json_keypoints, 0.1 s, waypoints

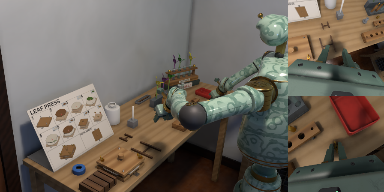R 500 -471 839, 53 -22 -82, -38 -93 1, 14. L 468 244 1023, 52 -30 -80, -49 -87 0, 42. Base. Camera -210 1419 1759, 50 -76 -42, -82 -57 4
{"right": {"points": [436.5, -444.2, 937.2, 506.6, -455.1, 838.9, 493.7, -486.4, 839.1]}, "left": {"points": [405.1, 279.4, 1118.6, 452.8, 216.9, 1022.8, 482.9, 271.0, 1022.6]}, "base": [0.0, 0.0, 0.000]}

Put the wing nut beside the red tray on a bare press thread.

{"right": {"points": [435.3, -446.0, 943.4, 503.6, -462.1, 845.5, 496.1, -481.0, 845.5]}, "left": {"points": [405.3, 279.2, 1118.8, 452.8, 216.9, 1022.8, 483.0, 271.0, 1022.5]}, "base": [-0.1, -0.3, 0.000]}
